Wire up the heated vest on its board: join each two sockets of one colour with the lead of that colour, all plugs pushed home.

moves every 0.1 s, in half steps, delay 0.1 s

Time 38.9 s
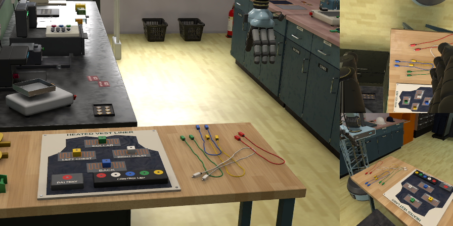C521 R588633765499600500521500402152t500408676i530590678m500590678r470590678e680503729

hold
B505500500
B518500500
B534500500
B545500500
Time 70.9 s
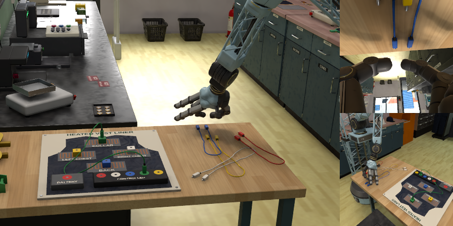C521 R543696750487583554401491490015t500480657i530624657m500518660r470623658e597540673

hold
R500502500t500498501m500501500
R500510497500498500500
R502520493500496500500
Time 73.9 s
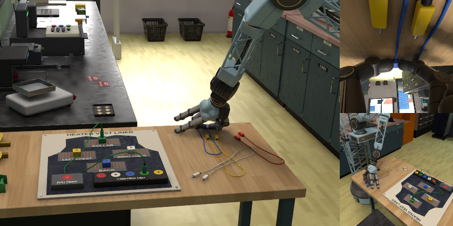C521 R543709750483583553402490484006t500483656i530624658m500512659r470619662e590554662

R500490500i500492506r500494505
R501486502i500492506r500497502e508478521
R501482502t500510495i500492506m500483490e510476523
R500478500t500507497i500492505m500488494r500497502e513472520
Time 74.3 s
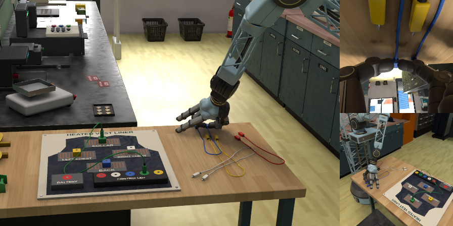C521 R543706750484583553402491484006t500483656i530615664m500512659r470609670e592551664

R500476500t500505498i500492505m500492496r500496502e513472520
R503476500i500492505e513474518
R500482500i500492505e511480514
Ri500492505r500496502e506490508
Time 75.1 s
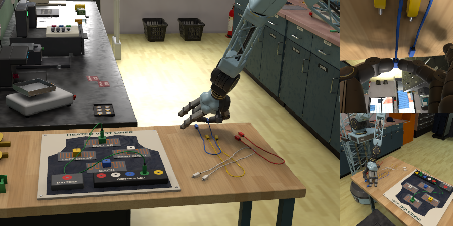C521 R543701750484583554402491484006t500483657i530596675m500513660r470600674e595545668

R500486500
R496470495498502501500i500499501r500499500
R493454488497504502500r500497501
R484440472495510506500
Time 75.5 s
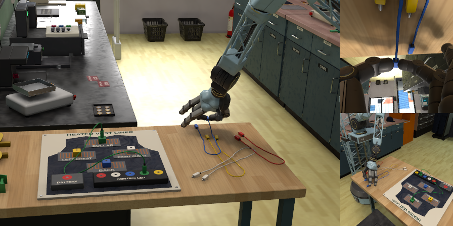C521 R542696749484583553402490485006t500483657i530595676m500513660r470598675e598539672

R472434449490518510500r500497501
R457436427485524516500t500506497m500490495
R447440412480528520500t500507496m500488494
R441448402478528524500t500509495m500486492
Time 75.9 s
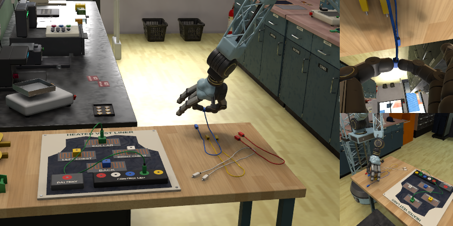C521 R535683737483586548402480501006t500483657i530595676m500512660r470595676e608527678

R439454398476528525500t500510495m500484491e526474505
R439462396475528526500t500511494m500483490e522480503
R439464398472526526500t500512493m500481488e519484498
R440470397469524528500e517488492
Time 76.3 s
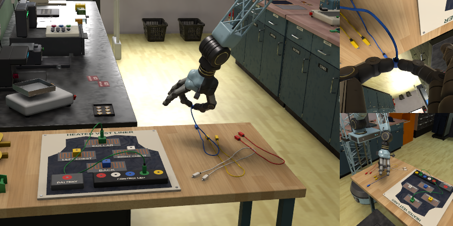C521 R523673714476590537410465526005t500484657i530595676m500512659r470595676e613523678

R440472397467522530500t500513493m500480488e513490490
R440476397467522530500e509494488
R439478398466520531500
R441484399463520530500
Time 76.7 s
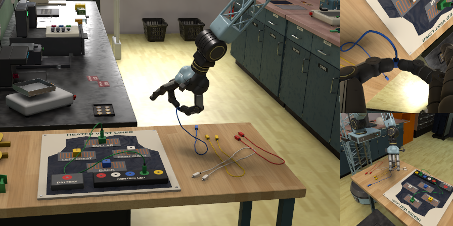C521 R509667692462590521425456550005t500484657i530595676m500512660r470595676e616521675

R443486398462518529500
R441490399460518530500
R441496399457516530500
R443502400456516528500
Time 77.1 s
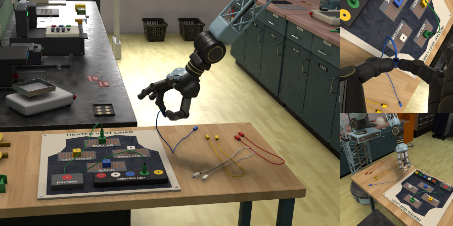C521 R497664669445584503443460572005t500484657i530595676m500512660r470595676e614523671

R442506403456516528500
R442514403453514528500
R444524402452512526500e447550502
R449542416455512524500e439562498
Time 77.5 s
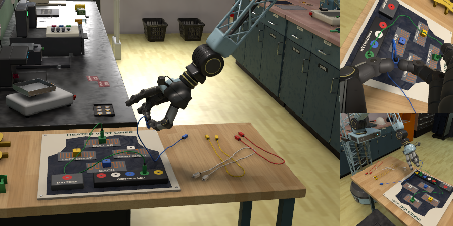C521 R484665647430570485458478588005t500484657i530595676m500512660r470595676e606531670

R458560424460510520500e434574499
R472570449471508514500
R484570475484502509500
R496558491494500505500
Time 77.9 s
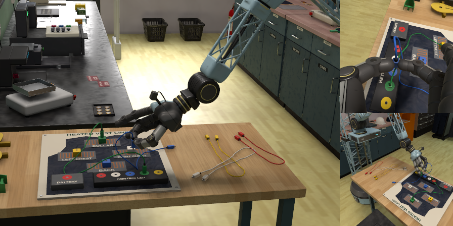C521 R476677633421556474467496594005t500484657i530595676m500512660r470595676e594545669

R500542500
R500522500t500511494i500499500m500481490r500499500
Rt500508496i500498501m500485492r500498501
Rt500505498m500489495
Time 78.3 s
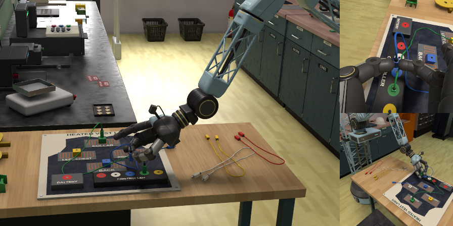C521 R475684632421555473467497594005t500484657i530594677m500512660r470594676e591550668

hold
R501500502t500506497i500501500r500501500
Ri500501499
hold
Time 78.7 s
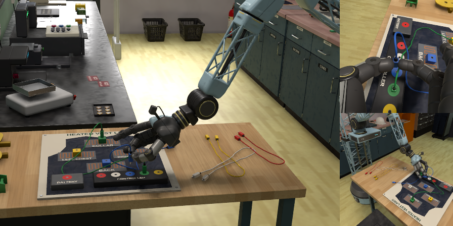C521 R476684632421555473466497594006t500483658i530594677m500512660r470594677e591550669

hold
hold
hold
hold
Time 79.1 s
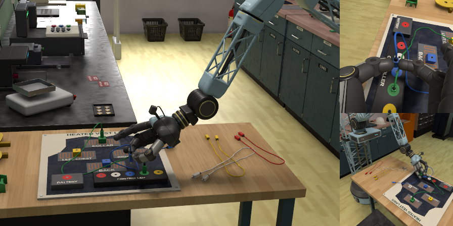C521 R476684632421555473466497594006t500483658i530594676m500512660r470594677e591550669

hold
hold
hold
hold
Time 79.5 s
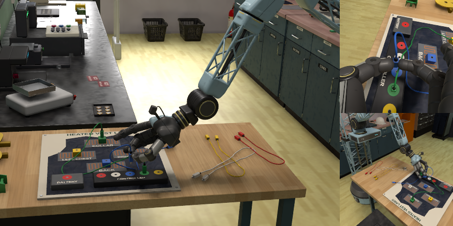C521 R476684632421555473466497594006t500483658i530594676m500512660r470594677e591550669

hold
hold
hold
hold
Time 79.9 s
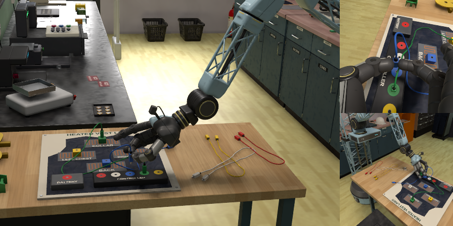C521 R476684632421555473466497594006t500483658i530594676m500512660r470594677e591550669

hold
hold
R500508503
R499516506498500501500
R498524507
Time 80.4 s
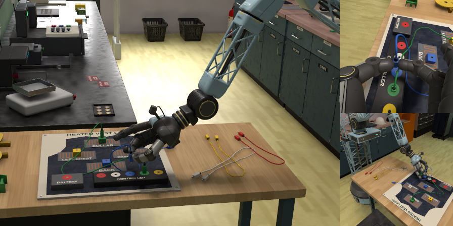C521 R475685632421555473466497594006t500483658i530594676m500512660r470594677e590551669

R498526507
R501524504
R501520502
R501518502
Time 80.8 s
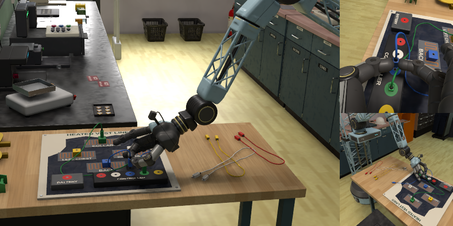C521 R475691634420554473466498594006t500483658i530594676m500512660r470594677e588555670

R500514500
R500510500
R500508500
R500508500
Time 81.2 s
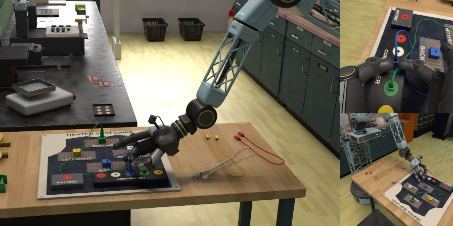C521 R475693634420554473466498594006t500483658i530594676m500512660r470594677e586557670

R500506500
R500504500
hold
Rt500507497i500501500m500488494
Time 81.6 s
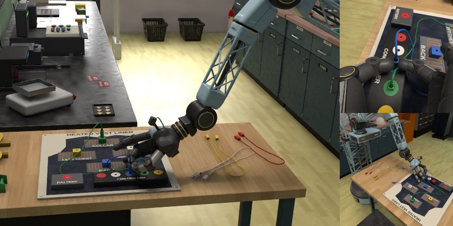C521 R475694634420554473466498594006t500483658i530594676m500512660r470594677e586557670

Rt500508496m500486492
Rt500510495m500483490
R500506500t500512494m500481489
R500508500t500513493m500479487
R500512500t500513492m500478486e498508494
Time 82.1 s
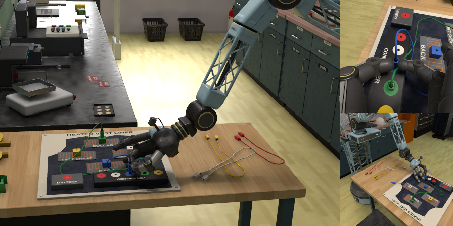C521 R475695634420554473466498594005t500484658i530595676m500512660r470594677e586558670

R499514498e495510494
R499516498e495512496
R497520500e493514498
R497524500e492516496
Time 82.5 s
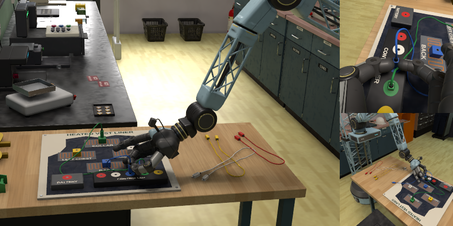C521 R475696634420554473466498594005t500484657i530595676m500512660r470594677e585559669

R497524500e492516496
R499520498
hold
hold
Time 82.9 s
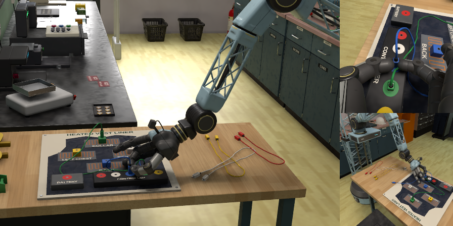C521 R475697634420554473466498594005t500484657i530595676m500513660r470594677e585560669

R499510498t500511494i500502499m500480488r500503498
R499502498t500505497i500514492m500490494r500515492
R499500498t500498500i500517491m500501499r500524486
R500498500t500496501i500522487m500506500r500521486
R503492500t500496501i500518487r500515489
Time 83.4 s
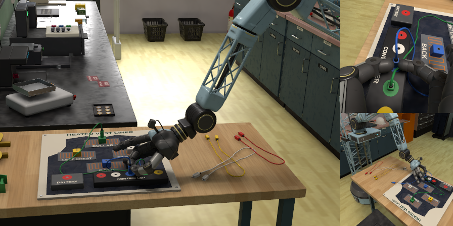C521 R475697634421554473466498594008t500483657i530609669m500514659r470612667e585559669

R508482504500500500500t500496501i500513490m500505501r500510492
R516464508500500497500t500498501
R524446512504498495500m500501500
R530424520507498490500m500499500
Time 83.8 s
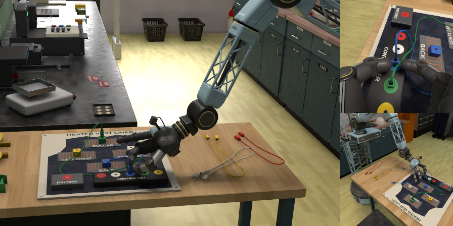C521 R477691635421555473466498594017t500479658i530624657m500519660r470624657e589552671

R540412530512496483500t500501500
R546406541518494477500
R552408549522492469500
R556416555525492464500
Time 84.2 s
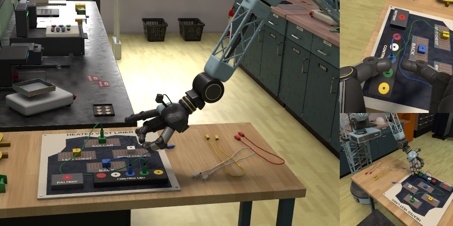C521 R486673642430568477463493592015t500480658i530625657m500518660r470624658e604532678

R560422563528490461500
R565430566532488459500
R567436569533486458500e547458550
R570444573535484456500e536470541
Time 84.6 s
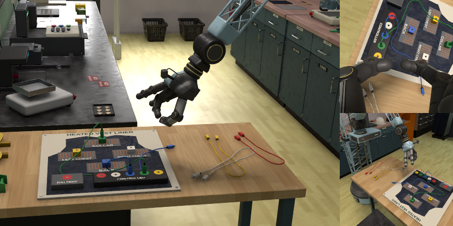C521 R500658655452587489453485587015t500480658i530625657m500518660r470624658e617519688

R571452577535482456500e526480525
R572460576533478458500
R575468576534476459500
R575474579537474462500
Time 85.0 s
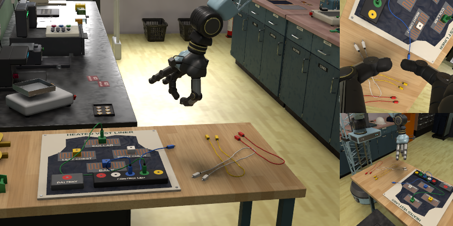C521 R516649672479598507436481574015t500480658i530625657m500518660r470624658e622515691

R576482581535470464500
R579488581535466466500
R581494584533464470500
R583502583531462474500
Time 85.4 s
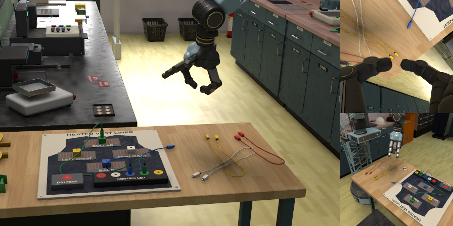C521 R533645689497596529417482552015t500480658i530625657m500518660r470624658e627512691

R581508581528458477500e529482506
R581516581526454481500e534480509
R583524583524452485500
R583534580519450488500
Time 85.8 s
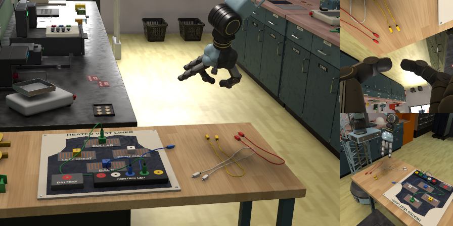C521 R550647707498588547403487520015t500480658i530625657m500518660r470624658e635507692

R579544578517450492500
R569550568512456496500
R554552552506464498500
R545552544503468500500
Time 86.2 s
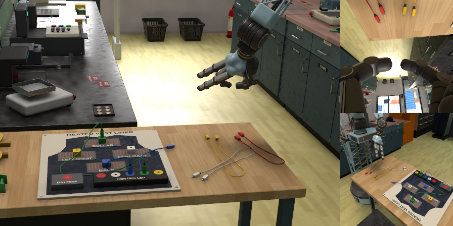C521 R565657723485583553402492485015t500480658i530625657m500518660r470624658e641504693

R538552537503472500500
R532554529500478500500
R524558522500482500500
R521558522501484502500
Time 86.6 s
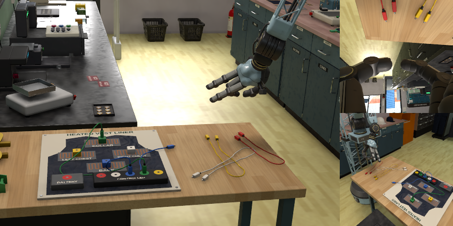C521 R573669731475583550406492466015t500480658i530625657m500518660r470624658e636506695

R519566518501486502500e443534530
R515582514498488501500
R508588511498492501500
R505578506
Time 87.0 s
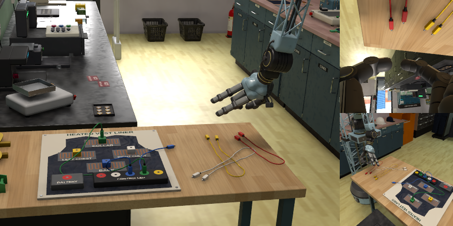C521 R576685734470583547410491457015t500480658i530625657m500518660r470624658e621516702

R503558500
R500536500
R499520498
hold
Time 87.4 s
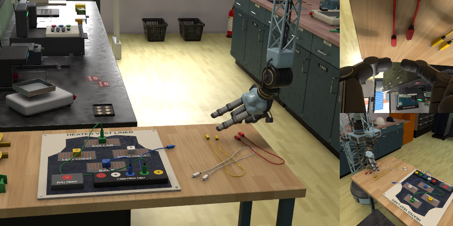C521 R576696735469583547410491457015t500480658i530625657m500518660r470624658e612524706

hold
hold
R501500502
R501504502500502500500t500498500m500502500
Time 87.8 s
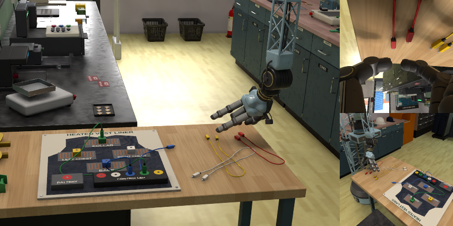C521 R576696734469583547410491456015t500480658i530625657m500518660r470624658e612524706

R501514502498508501500
R500524500500512503500
R500528500500514503500
R502526499500514503500
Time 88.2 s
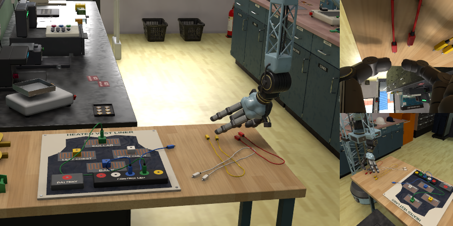C521 R577701735471583549407489464018t500478658i530625657m500520660r470624658e607529707

R503524500500514503500
R503526500498510501500
R500526500
R500524500
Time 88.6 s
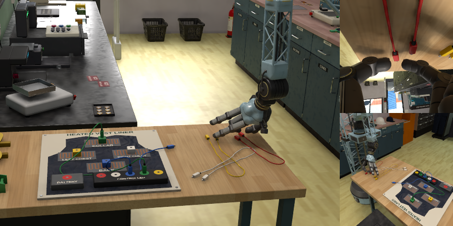C521 R577706735474583550405488471019t500478658i530625657m500520660r470624658e602534708

R500520500
R500516500
R502512499500500500500
hold
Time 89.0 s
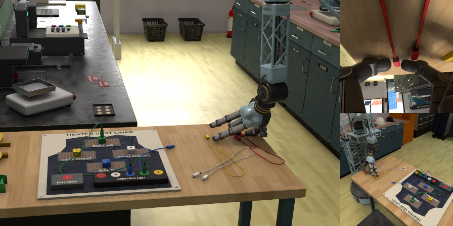C521 R577708735474582550405487471017t500479657i530625657m500519659r470624658e600536709

Rm500501502
hold
Rt500498502i500501499
Rt500502502i500499500m500497500
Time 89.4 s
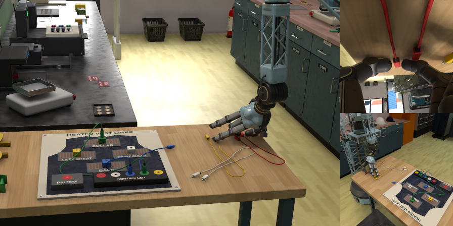C521 R577708735474582550405488470017t500479656i530625657m500520660r470624658e600536709

Rt500503502m500495500
Rt500503502m500494500
Rt500503501i500501500m500495499
Rt500503501m500494499
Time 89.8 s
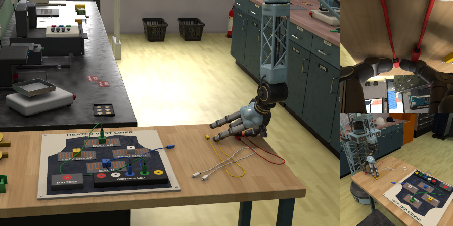C521 R577708735474582550405488471010t500482657i530625657m500516661r470624658e600536709

Rt500502499i500498502m500493496r500499500
Rt500506497i500493506m500485492r500496503
Rt500511494i500493506m500479486r500493506
R499504498i500492506m500479487r500493505
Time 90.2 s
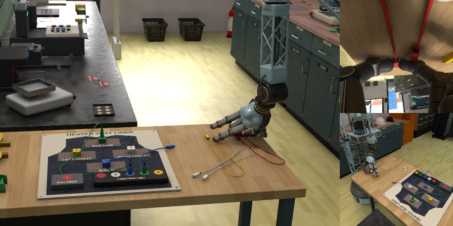C521 R577709735474582550405488471007t500483656i530621660m500513659r470616664e600537709

R502498499i500492506r500494504
R502492499t500511494i500492506m500480488r500495504
R503486500i500492506m500480488r500492505
R500482500t500512494i500492505r500492505
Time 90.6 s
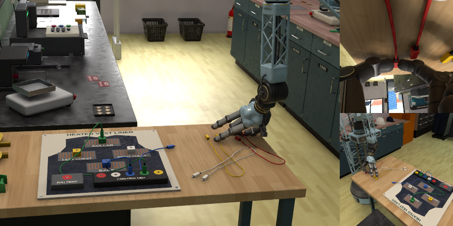C521 R577707735474582550405488471006t500484656i530614666m500512659r470610669e601535709

R500478500t500509496i500492505m500483491r500494503
R498476501t500506498i500492505m500489494r500494503
R500476500t500505498i500492505m500490495r500494503
R500480500i500492505r500494503
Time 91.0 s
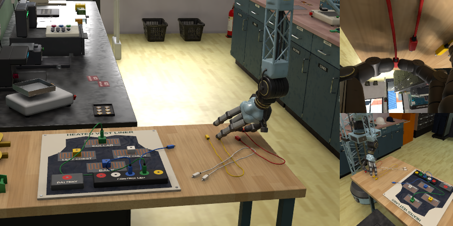C521 R577702735474582550405488471006t500483657i530604672m500513660r470601674e605530707

Ri500492504r500495502
hold
Ri500496502r500497501
hold
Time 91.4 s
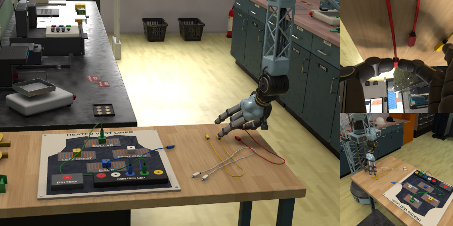C521 R577701735474582550405488471006t500483657i530597675m500513660r470596676e606529707

R500494500
R500486500
R495470496498502501500
R485452486494504502500
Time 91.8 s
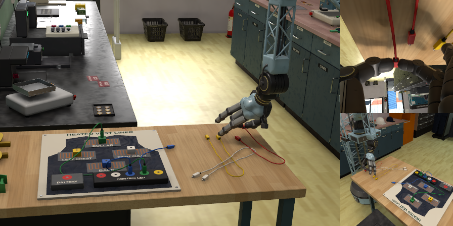C521 R577698735474582550405487471006t500483657i530596676m500513660r470595676e609526706

R467444472487506502500
R445444456480510503500
R428450444474512505500i500499500m500489494
R422462439472514506500t500506497m500488493
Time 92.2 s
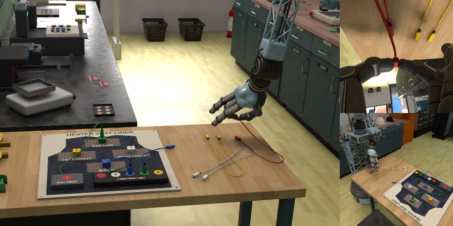C521 R566686726475588540404482479006t500483657i530595676m500513660r470595676e621516701

R424470439472514506500t500508496m500486492
R420476437470514507500t500509495m500484490
R418478434468514507500t500510495m500482489
R413480431468516507500t500512494m500479487
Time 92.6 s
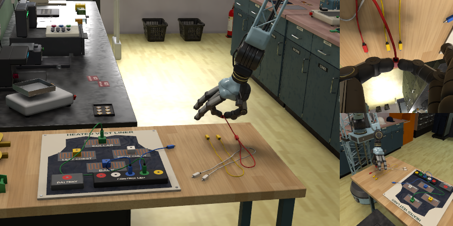C521 R549680711474594524403475494006t500484657i530595676m500512660r470595676e623515704

R405484427463516508500e482522566
R400486420462518509500t500513493m500479486e475534576
R397486420459518508500e468542574
R397488417459518508500e462548566
